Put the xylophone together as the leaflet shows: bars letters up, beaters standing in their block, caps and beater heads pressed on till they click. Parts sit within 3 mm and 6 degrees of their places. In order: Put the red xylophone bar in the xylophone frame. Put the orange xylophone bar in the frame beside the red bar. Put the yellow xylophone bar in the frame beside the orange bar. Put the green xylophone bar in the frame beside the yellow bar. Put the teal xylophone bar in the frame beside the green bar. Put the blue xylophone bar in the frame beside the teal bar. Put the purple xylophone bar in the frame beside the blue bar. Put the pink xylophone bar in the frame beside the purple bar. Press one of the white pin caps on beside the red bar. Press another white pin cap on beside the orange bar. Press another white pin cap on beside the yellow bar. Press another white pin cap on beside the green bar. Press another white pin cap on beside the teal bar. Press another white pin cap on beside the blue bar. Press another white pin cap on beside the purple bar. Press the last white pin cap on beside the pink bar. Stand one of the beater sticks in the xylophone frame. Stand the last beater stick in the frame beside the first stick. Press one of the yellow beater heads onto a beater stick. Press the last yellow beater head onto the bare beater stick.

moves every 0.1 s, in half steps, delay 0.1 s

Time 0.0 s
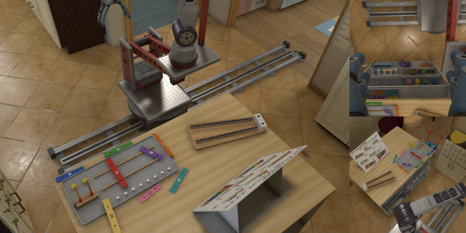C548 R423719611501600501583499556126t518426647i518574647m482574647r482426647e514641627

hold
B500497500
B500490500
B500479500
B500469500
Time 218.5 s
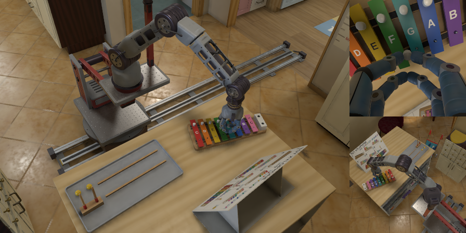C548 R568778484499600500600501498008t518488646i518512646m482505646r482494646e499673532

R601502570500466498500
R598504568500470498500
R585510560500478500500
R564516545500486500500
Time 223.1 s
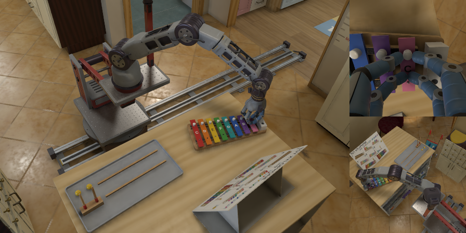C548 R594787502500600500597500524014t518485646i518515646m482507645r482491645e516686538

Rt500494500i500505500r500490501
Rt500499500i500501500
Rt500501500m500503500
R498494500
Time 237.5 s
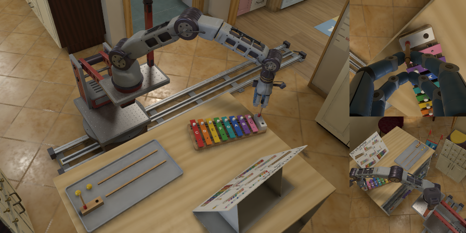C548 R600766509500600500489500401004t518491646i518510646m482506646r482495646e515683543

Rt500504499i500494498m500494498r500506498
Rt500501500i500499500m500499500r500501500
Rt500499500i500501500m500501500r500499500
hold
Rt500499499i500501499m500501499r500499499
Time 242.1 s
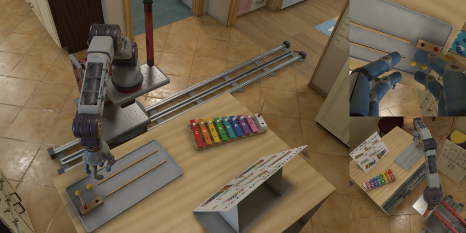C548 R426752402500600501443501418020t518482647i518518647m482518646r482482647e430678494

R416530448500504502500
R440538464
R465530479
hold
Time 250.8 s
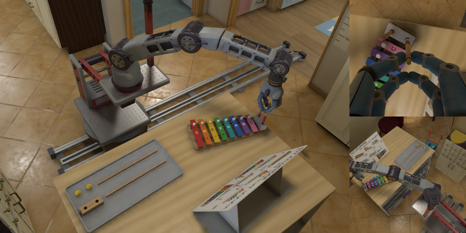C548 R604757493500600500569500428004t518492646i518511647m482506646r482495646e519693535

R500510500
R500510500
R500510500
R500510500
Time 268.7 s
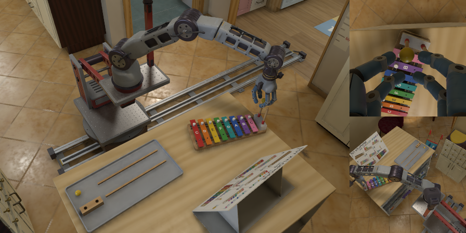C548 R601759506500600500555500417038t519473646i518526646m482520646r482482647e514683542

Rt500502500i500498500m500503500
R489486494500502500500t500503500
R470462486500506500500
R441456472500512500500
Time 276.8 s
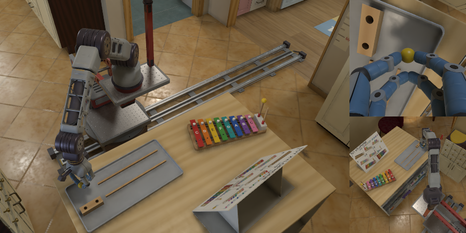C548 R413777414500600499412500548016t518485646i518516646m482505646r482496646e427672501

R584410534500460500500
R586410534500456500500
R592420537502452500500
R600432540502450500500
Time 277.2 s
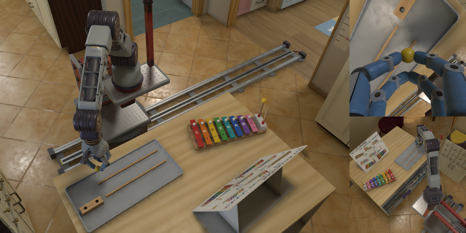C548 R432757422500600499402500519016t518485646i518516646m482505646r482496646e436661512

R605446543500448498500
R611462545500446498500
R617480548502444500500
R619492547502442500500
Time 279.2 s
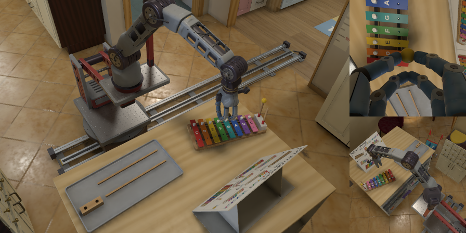C548 R559746474499600500543500410016t518485646i518516646m482505646r482496646e489665533

R619500549500456500500
R617502548500460500500
R615502546500464498500
R613504546500468498500
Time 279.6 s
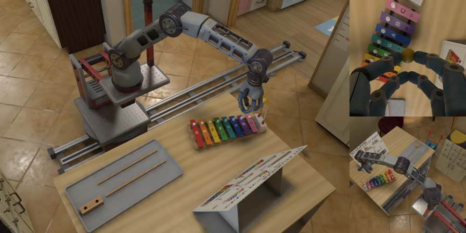C548 R588746486499600500572500430016t518485646i518516646m482505646r482496646e506679534

R598510540500474498500
R575518530500484498500
R544516518500494500500
R519510509500498500500
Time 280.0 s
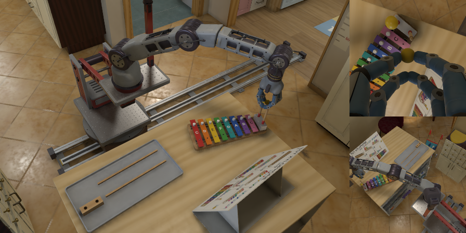C548 R604749493499600500581500441016t518485646i518516646m482505646r482496646e520695534

hold
hold
hold
R500508498
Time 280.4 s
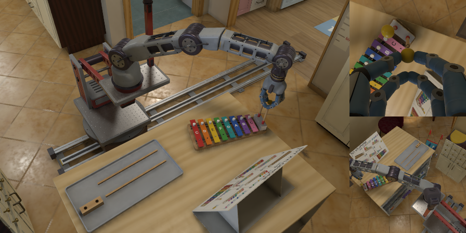C548 R604749493500600500581500441016t518485646i518516646m482505646r482496646e520695534

R502520500
R502528500
R500530500
R500524500
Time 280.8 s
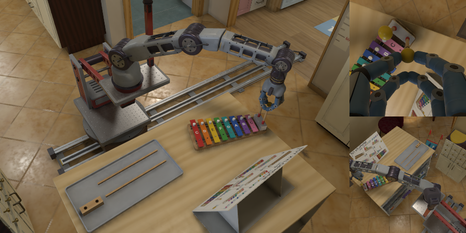C548 R605755493500600500581500441016t518485646i518516646m482505646r482496646e520695534

R500516500
R500512500
R500510500
R500506500
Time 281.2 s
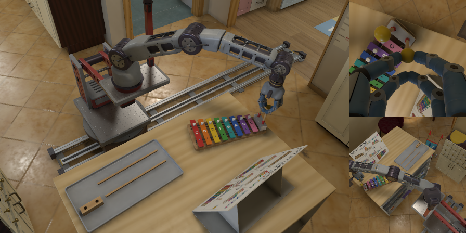C548 R605757493500600500581500441016t518485645i518516646m482505646r482496646e520695534

hold
hold
R500510500
R500514500
R500516500
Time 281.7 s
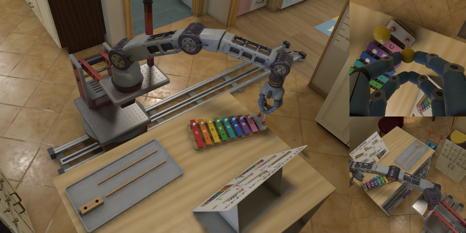C548 R605758493500600500581500441016t518485645i518516645m482505646r482496646e520695534

R500518500
R498520500
R498522500
hold
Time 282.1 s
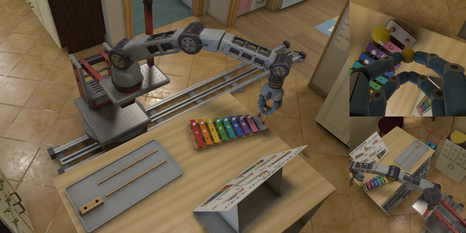C548 R605760493501600500581500441015t518485645i518516645m482505646r482496646e519694534

hold
R500510498
R500504498
R500500500
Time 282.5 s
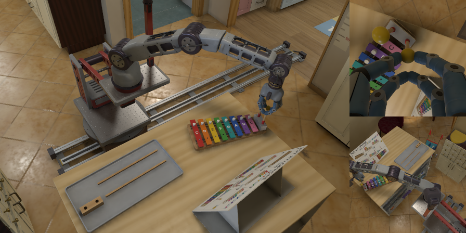C548 R605759493501600500581500441015t518485645i518516645m482505646r482496646e520695534

R500500500
R500500500
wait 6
Rt500510496i500484494m500483491r500517491
Rt500500499i500499500m500499500r500501500
Rt500499500i500501500m500501500r500499500
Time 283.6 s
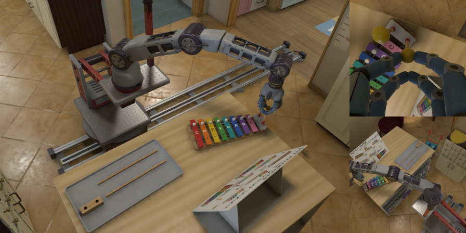C548 R605759493500600500581500441017t518484646i518517646m482506647r482495647e520695534

hold
Rt500500499m500500499r500500499
Rt500499500i500501500
Rt500496500i500505500m500504500r500496500
Rt500490501i500510500m500511500r500489500
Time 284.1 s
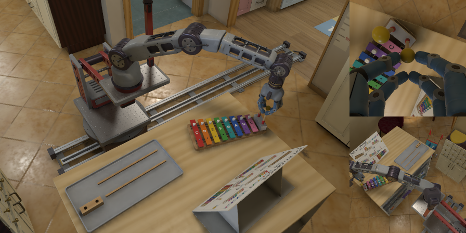C548 R605759493500600500581500441023t518481645i518520646m482509647r482493647e520695534

Rt500488501i500511500m500517500r500483500
Rt500493501i500507501m500515500r500484500
Ri500502501
Rt500501500
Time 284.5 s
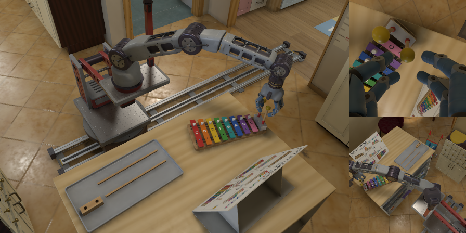C548 R605759493500600500581500441043t518471647i518530647m482525647r482476647e520695534

R500486500t500502500i500498500
R498458502t500503500i500497500
R489430505t500502500
R474414513
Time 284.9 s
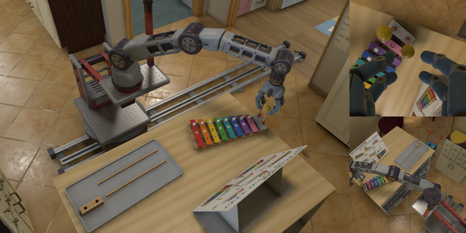C548 R604751493500600500581500441038t518474647i518527647m482526647r482474647e519693535

R457412520
R444422529
R442438528
R452454524
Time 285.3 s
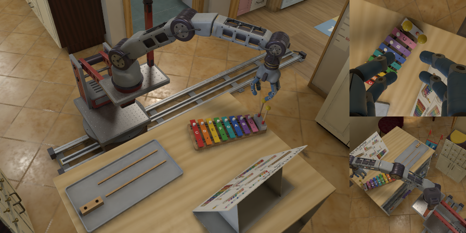C548 R592733499500600500581499441037t518474647i518526647m482527647r482474647e508677540

R470472514
R487488506
hold
hold
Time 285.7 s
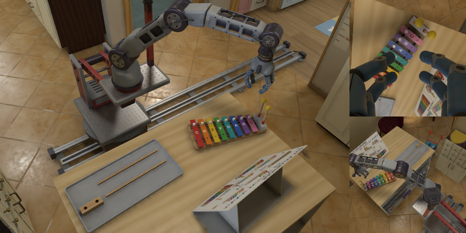C548 R589731501500600500581500441037t518474647i518526647m482527647r482474647e504672542

R500500500
hold
hold
hold
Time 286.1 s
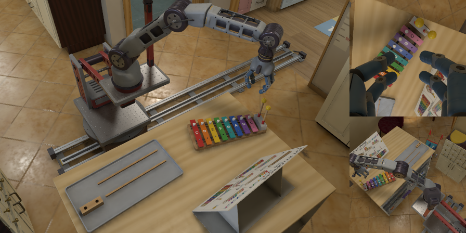C548 R589731501500600500581500441037t518474647i518526647m482527647r482474647e504672542

hold
hold
hold
hold
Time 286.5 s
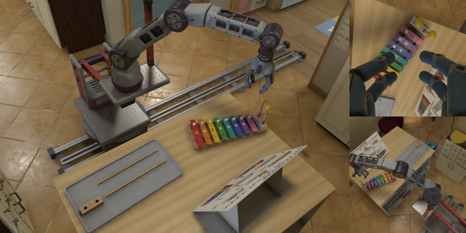C548 R589731501500600500581500441037t518474647i518526647m482527647r482474647e504672542

done
